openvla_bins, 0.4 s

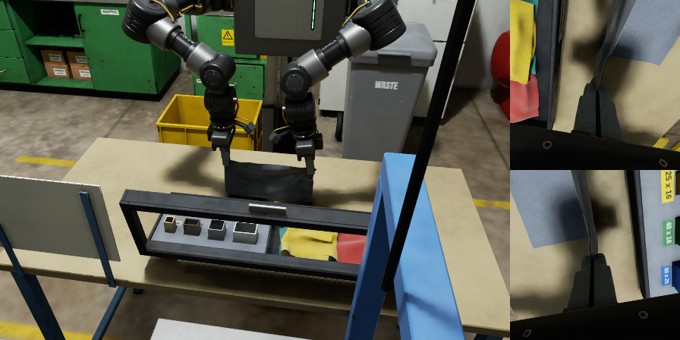R -86 -28 1285, 4 79 62, -15 61 -77, 2. L 162 -2 1248, 21 78 59, 14 -62 77, 2. Base. Camera 884, 0 -80 -60

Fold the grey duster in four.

128 139 128 133 128 128 0 127 139 128 133 127 126 1 128 128 128
